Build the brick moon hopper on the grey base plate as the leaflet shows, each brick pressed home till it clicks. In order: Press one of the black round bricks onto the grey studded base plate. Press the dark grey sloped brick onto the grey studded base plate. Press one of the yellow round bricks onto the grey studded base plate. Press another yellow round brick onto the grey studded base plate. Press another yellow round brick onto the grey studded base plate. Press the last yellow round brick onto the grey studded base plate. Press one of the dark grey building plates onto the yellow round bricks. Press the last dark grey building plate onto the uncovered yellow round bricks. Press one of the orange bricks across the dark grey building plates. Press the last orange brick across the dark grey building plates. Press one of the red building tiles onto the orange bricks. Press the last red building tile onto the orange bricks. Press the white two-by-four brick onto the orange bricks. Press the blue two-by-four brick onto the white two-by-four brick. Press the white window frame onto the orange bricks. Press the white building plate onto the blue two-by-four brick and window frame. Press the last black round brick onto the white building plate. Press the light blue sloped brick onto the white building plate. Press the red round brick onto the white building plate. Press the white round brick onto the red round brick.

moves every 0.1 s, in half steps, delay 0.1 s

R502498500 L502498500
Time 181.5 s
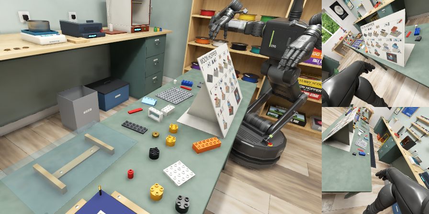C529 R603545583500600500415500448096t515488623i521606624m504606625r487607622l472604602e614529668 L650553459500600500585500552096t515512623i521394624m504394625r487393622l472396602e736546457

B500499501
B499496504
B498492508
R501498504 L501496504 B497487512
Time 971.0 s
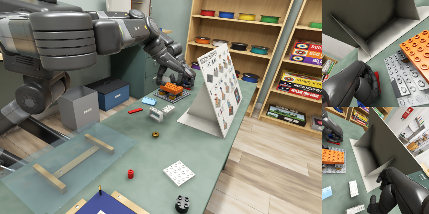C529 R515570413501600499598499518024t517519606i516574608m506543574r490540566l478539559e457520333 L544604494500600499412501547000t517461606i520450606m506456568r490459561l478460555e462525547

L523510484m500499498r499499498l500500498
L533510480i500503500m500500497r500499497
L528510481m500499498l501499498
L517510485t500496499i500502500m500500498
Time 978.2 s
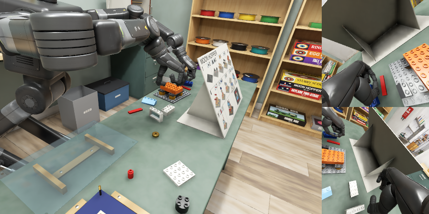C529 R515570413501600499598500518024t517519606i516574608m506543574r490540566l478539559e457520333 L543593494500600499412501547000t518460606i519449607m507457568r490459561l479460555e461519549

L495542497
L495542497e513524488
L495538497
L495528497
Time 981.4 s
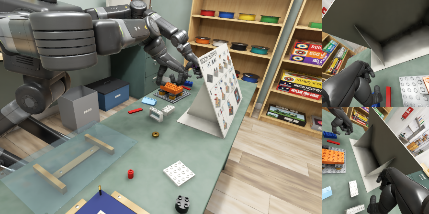C529 R515570413501600499598499518024t517519606i516574608m506543574r490540566l478539559e457520333 L551587490500600500401500515013t518473607i517433608m506457574r490460566l479461560e466514539

L495500497500430500500
L495500497500432500500
L496500497500432500500
L495500497500434500500
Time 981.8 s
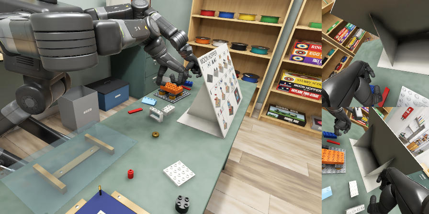C529 R515570413501600499598500518024t517519606i516574608m506543574r490540566l478539559e458520333 L551587490500600500405500468013t518473607i517433608m506457574r490460566l479461560e469512533

L495502497502436500500e526510440
L495502497502446500500
L496504497500458500500
L496510499500474500500
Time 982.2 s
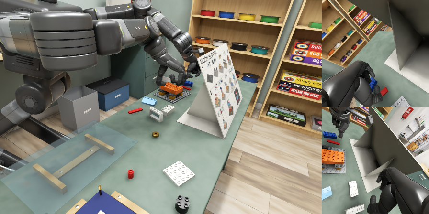C529 R515570413501600499598499518024t517519606i516574608m506543574r490540566l478539559e457520333 L551587490500600500426500433013t518473607i517433608m506457574r490460566l479461560e474512523

L496516499500488500500
L496520499
L496518497
L496510497
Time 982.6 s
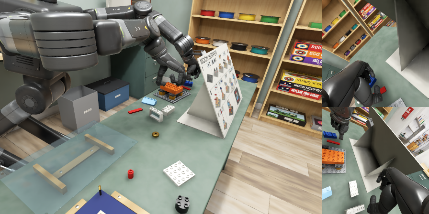C529 R515570413501600499598500518024t517519606i516574608m506543574r490540566l478539559e458520333 L551591490500600500432500427013t518473607i517433608m506457574r490460566l479461560e475514520

hold
hold
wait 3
L498494500t500495500i501505500
L496484499500502500500
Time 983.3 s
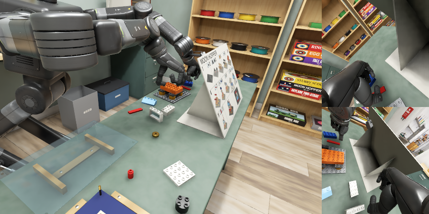C529 R515570413501600499598499518024t517519606i516574608m506543574r490540566l478539559e458520333 L551591490500600500432500427013t518473607i517433608m506457574r490460566l479461560e475515520

L494464499500508500500i501505500
L492450498500520500500i500505500e490476518
L489454502500536500500t500499500i500505500
L487468504500552500500t500498500i500505500
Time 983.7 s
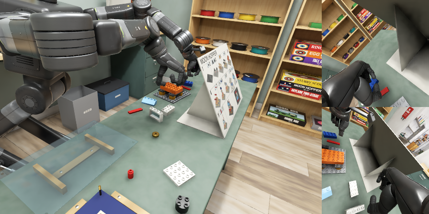C529 R515570413501600499598500518024t517519606i516574608m506543574r490540566l478539559e458520333 L550584490500600500425500433005t518468607i518439608m506457574r490460566l479461560e474511522

L485486505500562500500t500497500i501505500
L485494505500566500500t500497500i501506500
L485500505500568500500t500497500i501506500e472510558
L485500505500568500500t500497499i500505499
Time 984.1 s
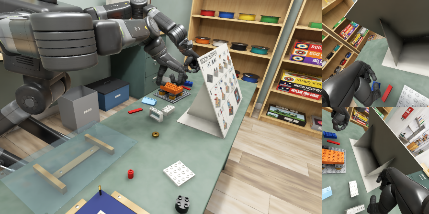C529 R515570413501600499598500518024t517519606i516574608m506543574r490540566l478539559e458520333 L548581492500600500404500471000t518465607i519445609m506457574r490460566l479461560e468509534

L483500505500568500500t500497499
L483500505500566500500t500497500
L485502505500564500500t500496500
L485504503498562500500t500496500e486530528
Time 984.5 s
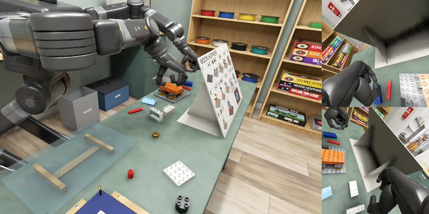C529 R515570413501600499598499518024t517519606i516574608m506543574r490540566l478539559e457520333 L545581493500600500401500517000t518462606i519448608m506457573r490460566l479461560e462510544

L487514504498548498500t500495500
L489528502500534498500t500498498i500503498r500500499l500500499
L490550498502518500500i501504498m500500498r500500497l500500497
L494558499m500500497
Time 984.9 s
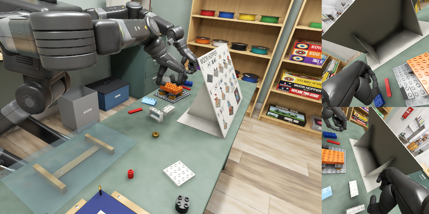C529 R515570413501600499598499518024t517519606i516574608m506543574r490540566l478539559e457520333 L544584494500600500411500546000t517460606i519448608m506457573r490460565l479461559e459515549

L496550497r500500497l500500497
L495530497m500500497r500499498l500499498
L495514497i500502499m500499498
Lm500499498r500499499
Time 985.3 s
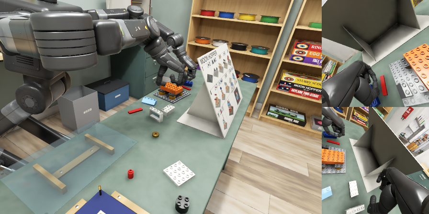C529 R515570413501600499598500518024t517519606i516574608m506543574r490540566l478539559e457520333 L543593494500600500412500547000t517461606i520449608m506457570r490459562l478460556e460520549

L496502497500500500500
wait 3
Li500501499
hold
hold
L495512497
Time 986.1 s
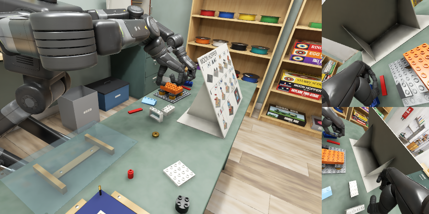C529 R515570413501600499598500518024t517519606i516574608m506543574r490540566l478539559e457520333 L544593494500600500412500547000t517460606i519449608m506456568r490459561l478460555e461520549

L495526497
L494540499e510524492
L495542497e513524488
L495538497e510524490
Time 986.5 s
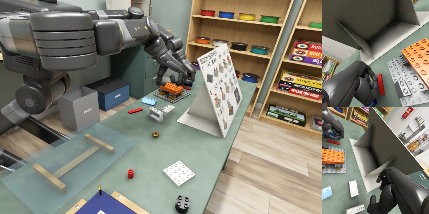C529 R515570413501600499598500518024t517519606i516574608m506543574r490540566l478539559e457520333 L543599494500600500412500547000t517460606i519449608m506456568r490459561l478460555e461522548

L495528495
L495524497
L496518497
L501512494
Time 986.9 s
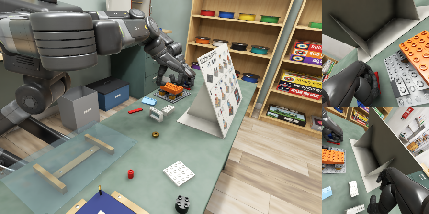C529 R515570413501600499598499518024t517519606i516574608m506543574r490540566l478539559e457520333 L544604494500600500412500547000t517461606i519449607m506456568r490459561l478460555e462524547

L508510491
L523510484t501496499i501502500m500500499r500500499l501500499
L533510480m500500498r499499498l500500498
L528508481m500500497r499499497
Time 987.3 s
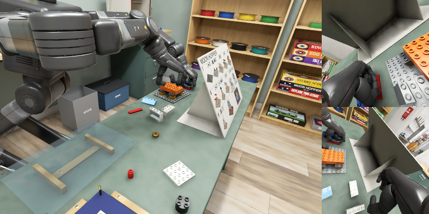C529 R515570413501600499598499518024t517519606i516574608m506543574r490540566l478539559e458520333 L547604492500600499412501547000t518461605i520450606m506456568r490459560l479460555e464526545

L517508485l500499498
L506508491i499503499
L499506496
L495496497i500503499r500500499
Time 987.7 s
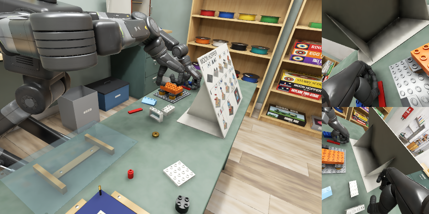C529 R515570413501600499598500518024t517519606i516574608m506543574r490540566l478539559e458520333 L552604490500600500412500547000t517461605i519450607m506456565r490458558l478459553e467528540

L495484497
L495468497t501500500i500498500m500500502r500501501l501501501e500492500
L495456497t500507501i499489500m500500505r500500504l500500502e500486500
L495468497t500512501i498484500r500501504l500501504
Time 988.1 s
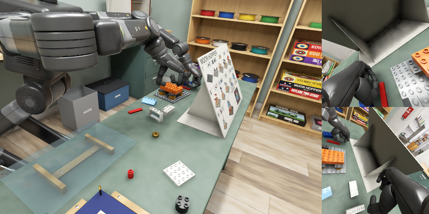C529 R515570413501600499598500518024t517519606i516574608m506543574r490540566l478539559e458520333 L552601490500600500412500547000t518461606i519448607m506456566r490458558l478459553e467526541

L495486497t499512500i498486500m500500502r501503504
Lt500507500m500500502r500502504
Lm500500505r500501503l500500502
Lt500501500
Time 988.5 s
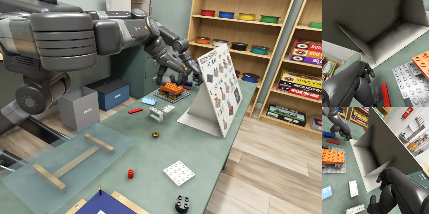C529 R515570413501600499598499518024t517519606i516574608m506543574r490540566l478539559e458520333 L552598490500600500412500547013t517473606i517433607m506456570r490461564l478460557e467523541

L495496497r500499502l500500502
L495490497
L496474497500494500500
L496456497500486500500l501501501
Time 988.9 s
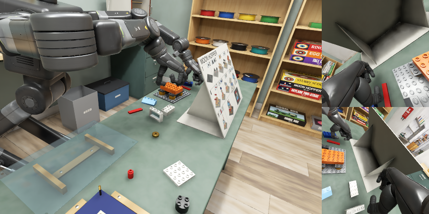C529 R515570413501600499598500518024t517519606i516574608m506543574r490540566l478539559e458520333 L552596490500600500412500547014t517474606i517432607m506456574r490460566l478460559e466523541

L495450497500472500500
L493460496500456500500
L495478497502444500500e509464473
L496490497502436500500e515472464
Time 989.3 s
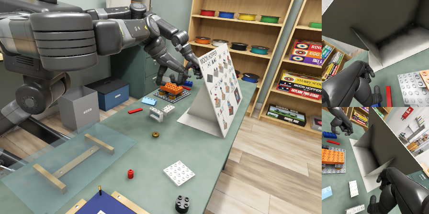C529 R515570413501600499598499518024t517519606i516574608m506543574r490540566l478539559e458520333 L551588490500600499403500526014t517474606i517432607m506456574r490460566l479461560e466516541

L496498497500432500500e521482457
L495502497500432500500
L495502497500430500500
L495500497500432500500
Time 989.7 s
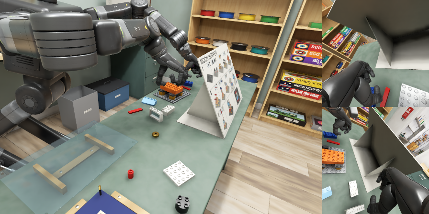C529 R515570413501600499598499518024t517519606i516574608m506543574r490540566l478539559e457520333 L551587490500600500402500479014t517474606i517432607m506456574r490460566l479461560e468510534

L495500497500434500500
L495500497502436500500e523510443
L495502497502446500500
L496502497500460500500
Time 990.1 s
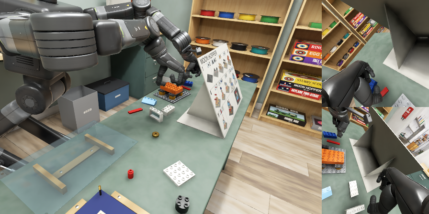C529 R515570413501600499598500518024t517519606i516574608m506543574r490540566l478539559e458520333 L551587490500600500421500438014t517474606i517432607m506456574r490460566l479461560e473510524

L496510499500474500500
L496518499
L496522499
L496516497500500500500
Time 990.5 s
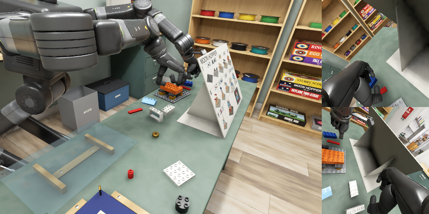C529 R515570413501600499598499518024t517519606i516574608m506543574r490540566l478539559e458520333 L551589490500600500432500427014t517474606i517432607m506456574r490460566l479461560e475512519

L496510497
hold
hold
hold
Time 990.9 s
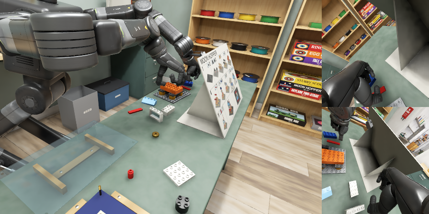C529 R515570413501600499598500518024t517519606i516574608m506543574r490540566l478539559e458520333 L551591490500600500432500427014t517474606i517432607m506456574r490460566l479461560e475513519

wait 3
L498492500t500495500i500505500
L496482499500502500500
L494464499500510500500
L492452498500520500500i500505500e490478518
L491456502500536500500t500499500e483478535
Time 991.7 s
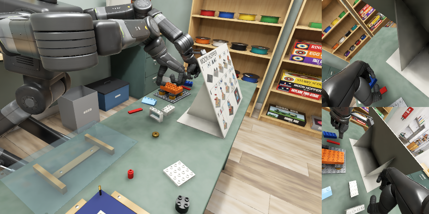C529 R515570413501600499598500518024t517519606i516574608m506543574r490540566l478539559e458520333 L550588490500600500430500429008t517469606i518436608m506456574r490460566l479461560e474511520

L487468504500550500500t500498500i500505500e477488553
L484486507500562500500t500497500i500505500e473500566
L485496505500566500500t500497500i500505500e473510564
L485500505500568500500t500497500i500505500e472512562
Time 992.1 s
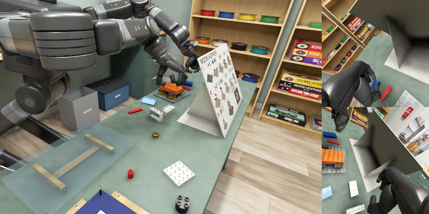C529 R515570413501600499598500518024t517519606i516574608m506543574r490540566l478539559e458520333 L549581491500600500411500454003t517467607i518442608m506456574r490460566l479461560e469506530

L483500505500568500500t500497500i500505500e473516556
L483502505500568500500t500497500i500505500e476522550
L485498505498566498500t500497500
L483502505498566500500t500497499i500502499
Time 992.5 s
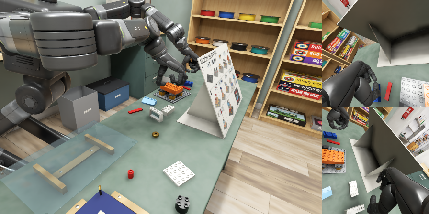C529 R515570413501600499598499518024t517519606i516574608m506543574r490540566l478539559e457520333 L546580492500600500400500500000t517463607i519447608m506456574r490460566l479461560e463507541

L485504503500560500500t500496499
L489514502500548500500t500495500
L490530500500534500500
L492548498500518500500t501499498i501503498m500500499r500500499l500500499
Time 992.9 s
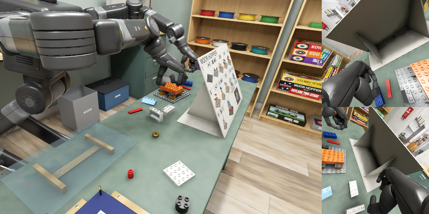C529 R515570413501600499598500518024t517519606i516574608m506543574r490540566l478539559e457520333 L544582494500600500408500539000t517460607i519448608m506456574r490460566l479461560e459512548

L492558498t501499498i501504498m500500497r500500497l500500498e511532494
L495550497l500500497
L495530497m500500497r500500497
Lm500500497r500499498l500499498
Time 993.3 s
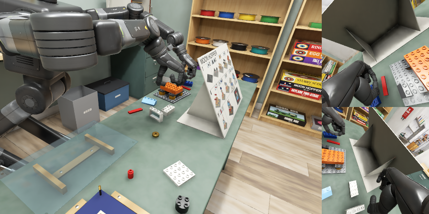C529 R515570413501600499598500518024t517519606i516574608m506543574r490540566l478539559e457520333 L543592494500600500411500547000t518460606i520449608m506456572r490460564l479461558e461517548

L495504497m500500497r500499498
Lr500499498
Ll501500499
Li500502499
hold
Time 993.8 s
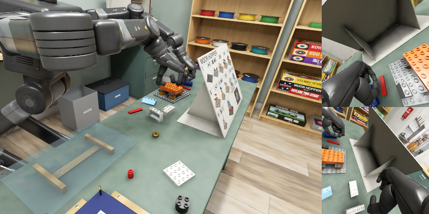C529 R515570413501600499598499518024t517519606i516574608m506543574r490540566l478539559e457520333 L543593494500600500411500546000t518460606i519449608m506456569r490459561l479460555e461518548

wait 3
L496516497t500499499
L496530499i500501499
L494542499
L495542497
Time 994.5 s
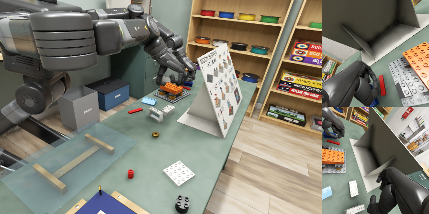C529 R515570413501600499598499518024t517519606i516574608m506543574r490540566l478539559e457520333 L543596494500600500411500547000t517461606i519449608m506456568r490459561l479460555e461519548

L495536497
L495530497
L495522497
L495520497
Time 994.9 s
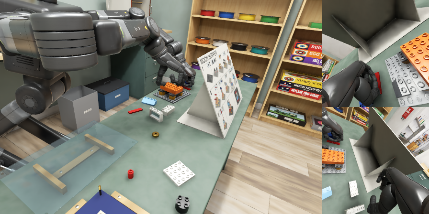C529 R515570413501600499598500518024t517519606i516574608m506543574r490540566l478539559e457520333 L544603494500600499411500546000t517461606i519449608m506456568r490459561l479460555e462523547

L499512496
L503510495502502500500t500497499i500502500
L516510493t501496499i501502500m500500498r500499499l500500499
L529510489m500500497r500499498l500499498
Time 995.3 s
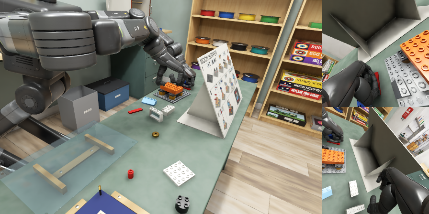C529 R515570413501600499598499518024t517519606i516574608m506543574r490540566l478539559e458520333 L544604494500600499412501547000t517461605i520450606m506456568r490459561l479460555e463524546

L535510489i500503500e525526464
L533510488t500495499m500499498r499500498e526526462
L522510490l500500499
L512502492i501503498
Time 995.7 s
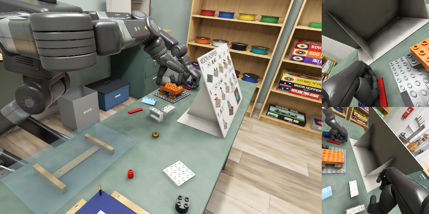C529 R515570413501600499598500518024t517519606i516574608m506543574r490540566l478539559e458520333 L551605492500600500412500547000t518461606i519450607m506456565r490458559l479459553e467527541

L501500494r500499499
L497498495
L496488497
L496476497t501496498
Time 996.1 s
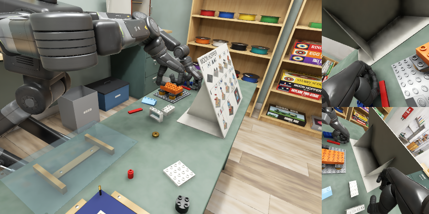C529 R515570413501600499598499518024t517519606i516574608m506543574r490540566l478539559e458520333 L554606491500600500412500547000t517460606i520450607m506455565r490458557l478459552e468528539

L496462497t501500499i500498499m500501502r500501502l500500501
L495458497t500507500i498490500m500501505r500500504l500500503
L495470497t500512501i498484500m500500506r500501504l500501503
Lt500512501i498486501m500500506l501502506
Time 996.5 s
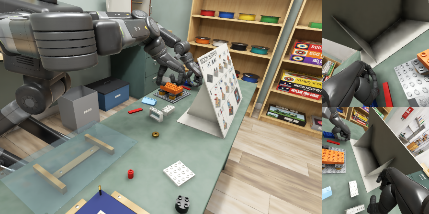C529 R515570413501600499598499518024t517519606i516574608m506543574r490540566l478539559e457520333 L554599492500600500412500547000t518462606i520446607m506456567r490458559l478459554e467525540

Lm500500505r500500502
Li499497500r500500502l501501503
Lr500500502
L495496497r500500502
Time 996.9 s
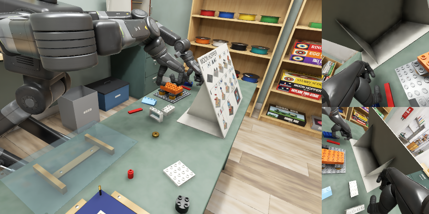C529 R515570413501600499598500518024t517519606i516574608m506543574r490540566l478539559e458520333 L554598492500600500412500547014t518473607i517432608m506456574r490458563l479461559e467524540

L495490497r500500502
L496474497500494500500
L496456497500486500500r500501501e499476496
L495450497500472498500
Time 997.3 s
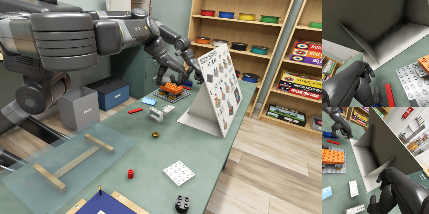C529 R515570413501600499598500518024t517519606i516574608m506543574r490540566l478539559e458520333 L554595492500600500411500545014t518474607i517432608m506456574r490459565l479461559e467523541

L493460496500456500500r500501501
L493476496502442500500e509474477
L495490497502436500500e513492474
L495498497500434500500
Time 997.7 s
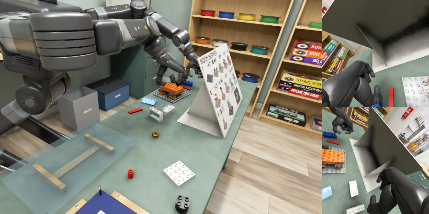C529 R515570413501600499598499518024t517519606i516574608m506543574r490540566l478539559e457520333 L553587492500600500401500515014t518474607i517432608m506456574r490460566l479461559e467513539

L496502497500432500500
L496500497500432500500
L495500497500432500500e527502444
L495500497500434500500
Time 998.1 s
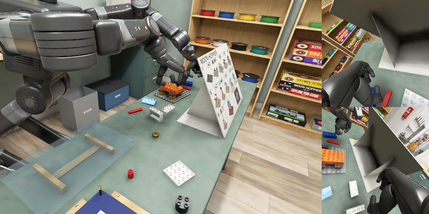C529 R515570413501600499598500518024t517519606i516574608m506543574r490540566l478539559e458520333 L553587492500600500405500469014t518474607i517432608m506456574r490460566l479461559e470512532

L495500497500434500500
L495504497500444500500
L496504497502458500500
L496508499502476500500
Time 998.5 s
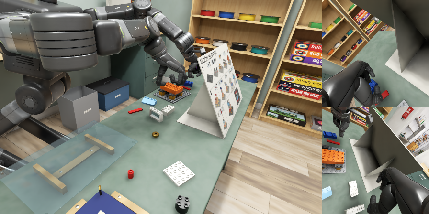C529 R515570413501600499598500518024t517519606i516574608m506543574r490540566l478539559e458520333 L553587491500600500426500432014t518474607i517432608m506456574r490460566l479461559e474512522

L494516499500488500500
L496520499
L496518497
L496510497
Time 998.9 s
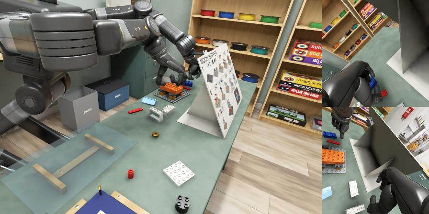C529 R515570413501600499598500518024t517519606i516574608m506543574r490540566l478539559e458520333 L553590492500600500432500426014t518474607i517432608m506456574r490460566l479461559e475514519

L496504497
hold
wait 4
L496492499t500495499i501505500
L496482499500502500500
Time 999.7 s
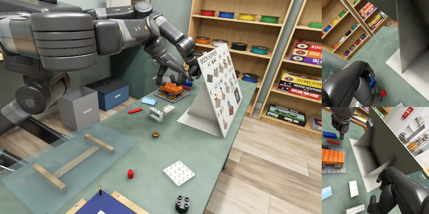C529 R515570413501600499598500518024t517519606i516574608m506543574r490540566l478539559e458520333 L553591491500600500432500427014t518474607i517432608m506456574r490460566l479461559e476515519

L494464499500510500500t500496500i501505500e495482507
L492454498500520500500t500498500i500505500
L488454500500536500500i500505500
L483468503500550500500t500498500i500505500
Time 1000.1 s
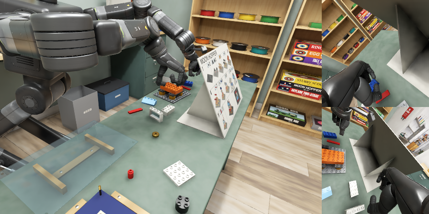C529 R515570413501600499598500518024t517519606i516574608m506543574r490540566l478539559e458520333 L552584492500600500425500434006t518468606i518439608m506456574r490460566l479461559e474510521

L481484504500562500500t500497500i501505500
L481494502500566500500t500496500i501505500
L481500502500568500500i501505500e472508558
L479500502500568500500t500497500i500505500
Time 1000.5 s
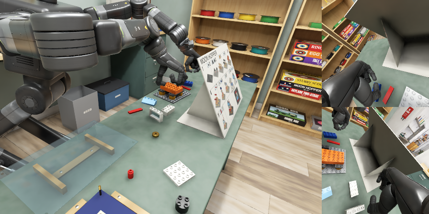C529 R515570413501600499598500518024t517519606i516574608m506543574r490540566l478539559e458520333 L549581492500600500404500471000t518465606i519445608m506456574r490460566l479461559e468508533

L479500502500568500500t500497500i500503500
L479500502498566500500t500497500
L479502502498564500500t500496500
L481504502500560500500t500496500
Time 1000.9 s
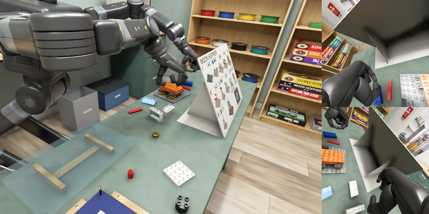C529 R515570413501600499598499518024t517519606i516574608m506543574r490540566l478539559e458520333 L546581493500600500401500517000t518462607i519448608m506456574r490460566l479461559e462509544

L485514501500548498500t500495500
L488530500500534500500t500498498i500503498m500500499r500500499e500532508
L490548498500518500500i501504498m500500497r500500497l500499498
L495558497
